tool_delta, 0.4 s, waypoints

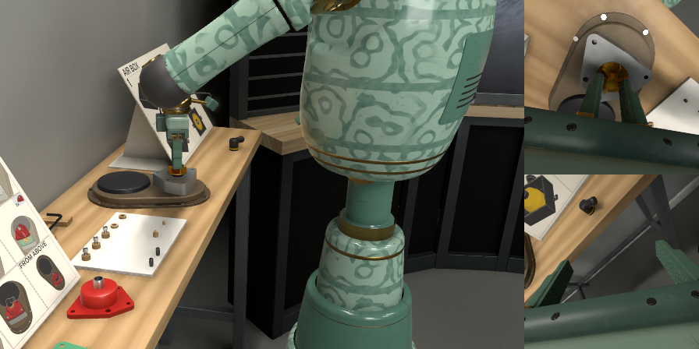R 151 469 1598, -77 62 16, 47 39 79, 110. L -180 477 1274, 0 100 0, 21 0 -98, 23. Base. Camera 1422, 1 37 93, 100 -4 0

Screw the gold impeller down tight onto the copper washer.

L500500500500500500477 B500500500
